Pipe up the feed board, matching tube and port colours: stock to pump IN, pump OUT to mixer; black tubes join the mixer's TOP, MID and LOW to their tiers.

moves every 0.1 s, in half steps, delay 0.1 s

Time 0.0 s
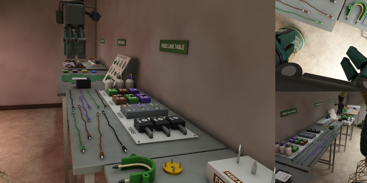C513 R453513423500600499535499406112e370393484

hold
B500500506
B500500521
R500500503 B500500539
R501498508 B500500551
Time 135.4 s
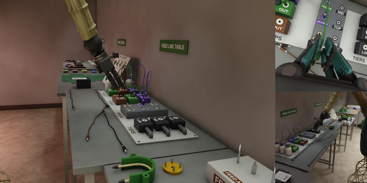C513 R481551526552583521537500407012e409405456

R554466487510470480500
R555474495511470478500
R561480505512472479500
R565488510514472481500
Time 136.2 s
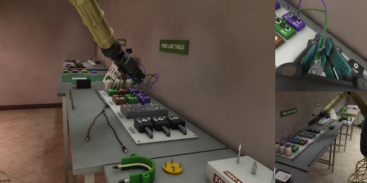C513 R509544529555559559574500432012e429438411

R568506532518476486500
R557512534515482489500
R548516540514484491500
R540520544514486491500e537608490
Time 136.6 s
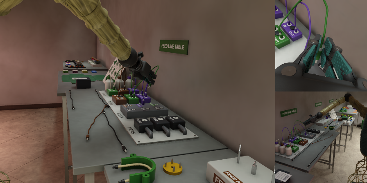C513 R522547536549548573583500445012e439462403

R534528545513490492500e535602503
R528536547512494494500
R520544544509496494500
R514556532508498496500e523598509
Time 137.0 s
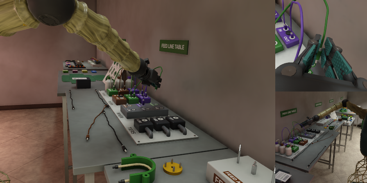C513 R529555545547540579586499449012e445482405

R508560520508498496500e514592501
R501554508e507584493
R498540503506500499500e503564492
R498524503e501536496
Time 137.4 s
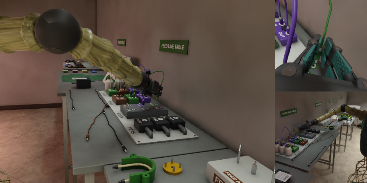C513 R531567547547536581587500450012e447498405

R496512505e500520497
Re500514497
hold
hold
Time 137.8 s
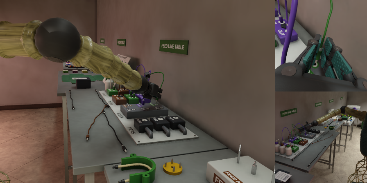C513 R530568548547536581587500450012e447501405

hold
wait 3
R498498503
hold
hold
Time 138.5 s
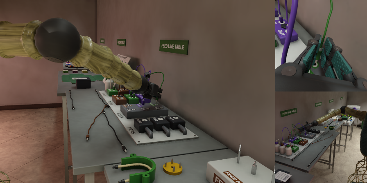C513 R530568548547536581587500450012e448501405

hold
R500506503
R502514504
R499514502
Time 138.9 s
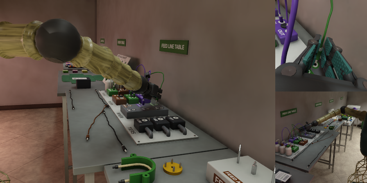C513 R530570548547536581587500450012e448502405

R497512498
R496510495
R496508495498500499500
R496506495497500500497
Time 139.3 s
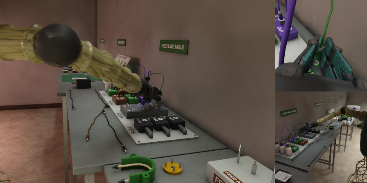C513 R530571548547535581587500450012e448504405

R496506495
R495506494495500504500
R493506493491500506500
R493506493487500508500
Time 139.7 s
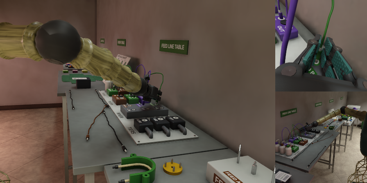C513 R530571547546538580587500450012e448499406

R492506494483500510500
R493506493486500509500
R493506493490500507500
R495508494
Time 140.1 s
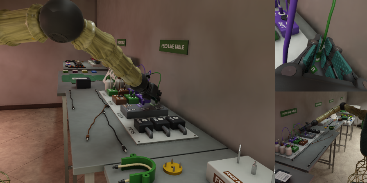C513 R529572546544547576586500450012e448486411

hold
R497508500
hold
hold
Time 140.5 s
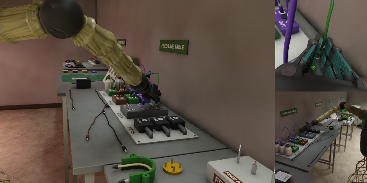C513 R529572546544548576586500450012e449485412

R497508500498498503494
R497508500499498502494
R497508500499500502494
hold
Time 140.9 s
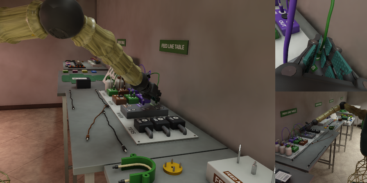C513 R529572546544548576587500450011e449485412

R497514500
R497526500496500502500
R497536500495500504500
R496544499
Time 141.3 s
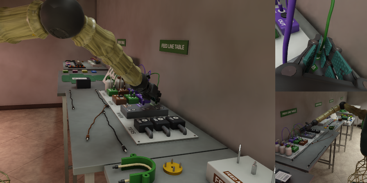C513 R529573546544549575586499450011e449485413

R496550499495498506500
R497552498
R495536496
R497516498498500503500
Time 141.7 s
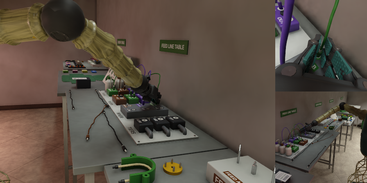C513 R529575546544548576587500450011e449487413

R498502499499500502500
R500494500
R499492502500500500500
R499490502
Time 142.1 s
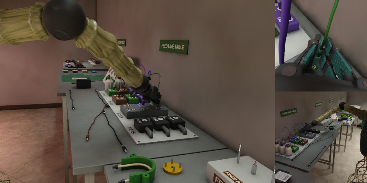C513 R529575546543549576587500450011e449486413

hold
hold
R497498500
hold
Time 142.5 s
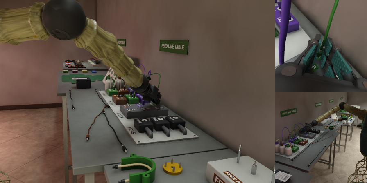C513 R529575546544549576587500450011e449486413

R497498500500500500500
hold
hold
hold
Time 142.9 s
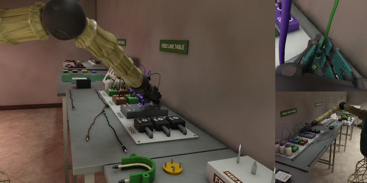C513 R529575546544549576587500450011e449486413

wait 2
R499498502501500498510
R499498502501500498509
R499498502500500500500
hold
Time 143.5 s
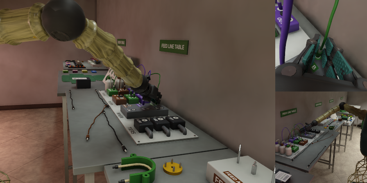C513 R529574546544548576587500450020e449487413

R497498498
R491488486
R482472470
R469460451497498500500
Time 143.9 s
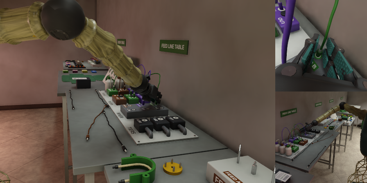C513 R528573544544549576587500450020e447484409

R459456438496496502500
R456460438492494504500
R453470442487492508500
R451476445483488510500
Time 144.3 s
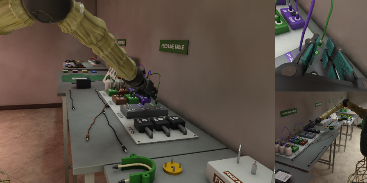C513 R519564531540552575588500453020e440469400

R448482445479484509500
R445484443476482510500
R439484438472482512500
R433484432469480512500
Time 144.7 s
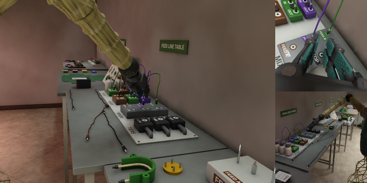C513 R508560518528566570593499463020e431450399

R433486429467480511500
R432492431466480510500
R432500431466478510500
R430506430467478508500
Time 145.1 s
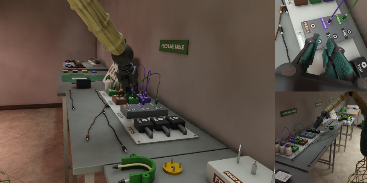C513 R493558502513582555597499477020e421432402

R430514430466478505500
R430520430465478504500
R430528430465480504500
R430532430466480503500
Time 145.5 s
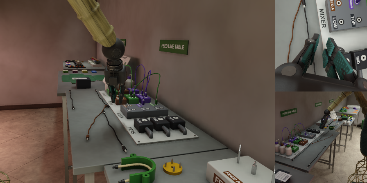C513 R478561487503594535600499493020e414419411

R427532427466480500500
R428534426466480500500
R432542431468480499500
R442548441471482499500
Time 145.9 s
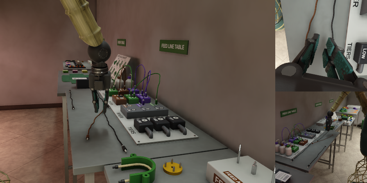C513 R462569471500599512600499508020e410410427

R462554457478488499500
R481552479488494499500
R491538491
R497522498
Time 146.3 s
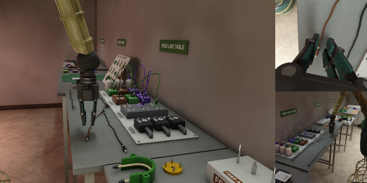C513 R455580463500600500599500516020e415411441

hold
R499502502
hold
hold
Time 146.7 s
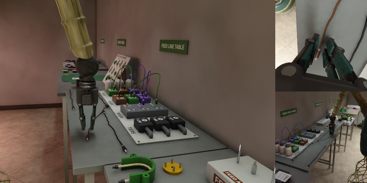C513 R455582463500600500599500516020e416412442

hold
hold
R503504490
R505512479
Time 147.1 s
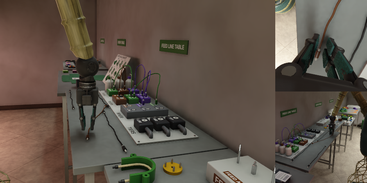C513 R455582463500600500599500516020e417412441

R504520481
R503524490
R500522497
R500518500
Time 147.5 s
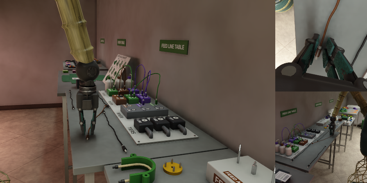C513 R456587459500600500599500516020e420416440

R500512500
R500506500
R499502502
hold
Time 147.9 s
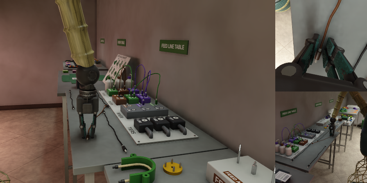C513 R456589459500600500599500516020e421417442

R499502502500502500500
R500502500500502500491
hold
hold
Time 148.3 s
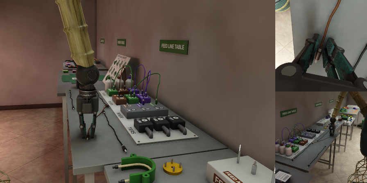C513 R456589459500600499599500515012e421417442

R499500502500500500497
hold
hold
hold
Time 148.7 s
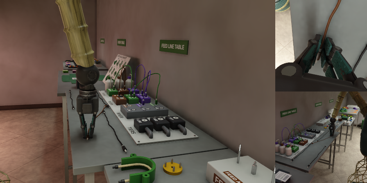C513 R456589459500600499599500515012e421417443

hold
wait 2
R500502497
hold
hold
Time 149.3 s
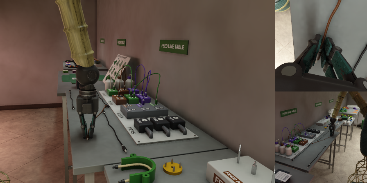C513 R456589459500600499599500515012e422417442

R500502500
hold
R500500500
R500490500
R501474498502500501500
R505448486504502501500
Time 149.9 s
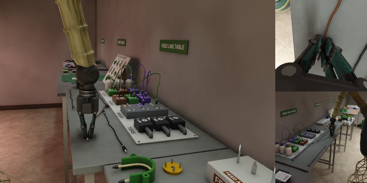C513 R456588459500600500599500515012e420416440

R511430468509506501500
R516426450516510502500e435478361
R523430440520514502500e429490352
R529432450523516502500e431506354
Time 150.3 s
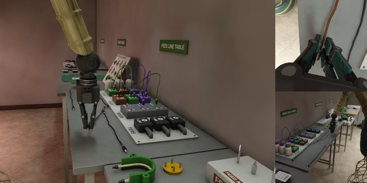C513 R459573451499600509600500509012e406411413

R532434469526516502500e435520364
R535448506529518501500e462522413
R538464543530520499500e489524450
R540478574528518498500
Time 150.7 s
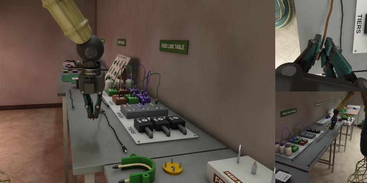C513 R466560447501596530600500496012e397415391

R536488590527518497500
R532494595525518496500
R530498601525516496500
R529498603525516493500
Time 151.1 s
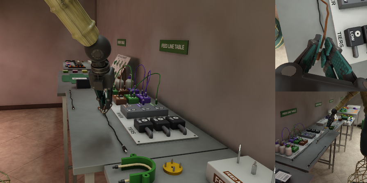C513 R474558467508588547598500482012e403424387

R529498600525516493500
R529500600525516493500
R529500600525516493500
R528500602524516490500
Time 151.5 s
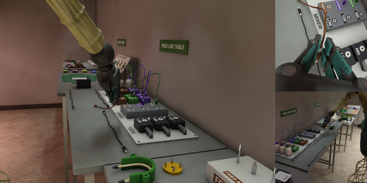C513 R481558489518578560596500471012e413434387

R528500602524516490500
R527502599524516490500
R527502599525518489500
R527502599524518488500
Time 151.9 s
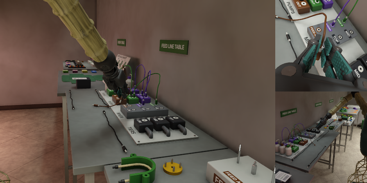C513 R488559511531565570592500460012e424448390

R527504599524516488500e556574528
R525512592521514488500e555568540
R520524578521512488500e552562548
R512534551517508490500e541560532
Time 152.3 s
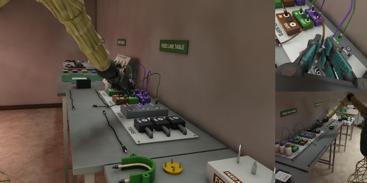C513 R494561531544551574586500449012e436460399

R504536525509504494500e525558506
R499528509505502496500e515548496
R496518502504500498500e508530496
R496508502
